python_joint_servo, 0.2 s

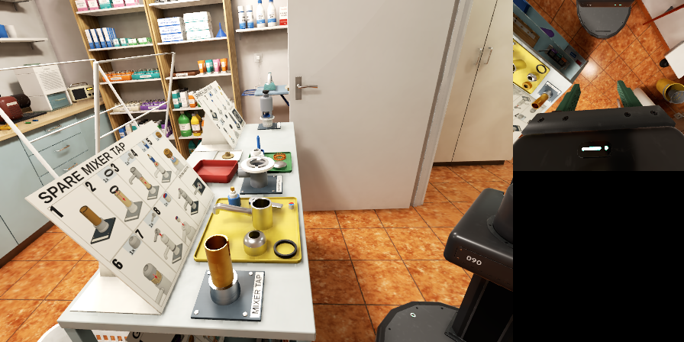R joints -9 5 85 -2 91 3, 408 -17 1217, -3 -3 -100, -10 99 -3, 70. Torso joints 478. Camera 793 -28 1308, -55 -71 -45, -77 64 -8
arm.servo_j([-0.155, 0.089, 1.488, -0.027, 1.595, 0.058])
arm.gripper.move(0.070)
torso.move(0.478)

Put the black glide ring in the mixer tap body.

arm.servo_j([-0.098, 0.132, 1.514, -0.076, 1.568, -0.119])
arm.gripper.move(0.061)
